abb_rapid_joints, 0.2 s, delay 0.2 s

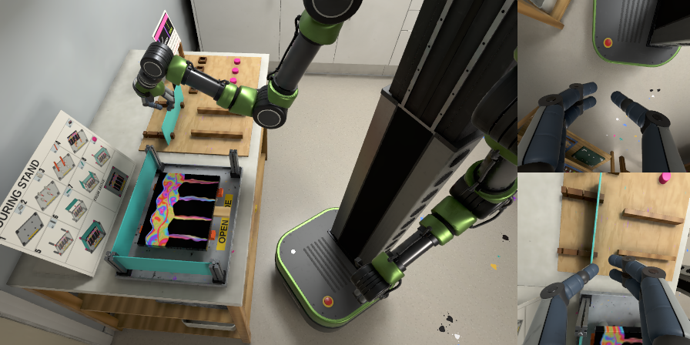R joints 40 14 105 -3 -83 156, 433 -585 984, -23 -22 -95, -91 40 12, 14, tips 0 -16 145, 12 15 147, -12 15 147. L joints 1 -31 94 -1 -100 -1, 147 223 673, 5 0 -100, -100 0 -5, 20, tips 0 19 145, 12 -18 146, -12 -18 146. Torso joints 687. Base. Camera 564 298 1748, -28 -50 -82, -86 52 -2
T_ROB_R: MoveAbsJ [40.3,13.7,105.2,-3.3,-82.9,155.9], vmax, fine, tool0;
T_ROB_R: g_MoveTo 13.7;
T_ROB_R: Set_thumb [0.0,-15.8,145.3];
T_ROB_R: Set_index [11.5,15.2,146.9];
T_ROB_R: Set_middle [-11.5,14.8,146.8];
T_ROB_L: MoveAbsJ [1.2,-31.0,94.0,-0.7,-100.3,-1.1], vmax, fine, tool0;
T_ROB_L: g_MoveTo 19.8;
T_ROB_L: Set_thumb [0.0,19.1,145.3];
T_ROB_L: Set_index [11.5,-17.8,146.5];
T_ROB_L: Set_middle [-11.5,-17.8,146.5];
Set_torso [686.7];
Set_base [0.0,0.0,0.0];

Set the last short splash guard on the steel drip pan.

T_ROB_R: MoveAbsJ [48.1,18.4,93.5,-9.4,-75.0,160.7], vmax, fine, tool0;
T_ROB_R: g_MoveTo 13.6;
T_ROB_R: Set_thumb [0.0,-16.3,144.9];
T_ROB_R: Set_index [11.5,15.3,146.9];
T_ROB_R: Set_middle [-11.5,14.9,146.8];
T_ROB_L: g_MoveTo 19.9;
T_ROB_L: Set_thumb [0.0,19.6,146.1];
T_ROB_L: Set_index [11.5,-17.6,147.0];
T_ROB_L: Set_middle [-11.5,-17.6,147.0];
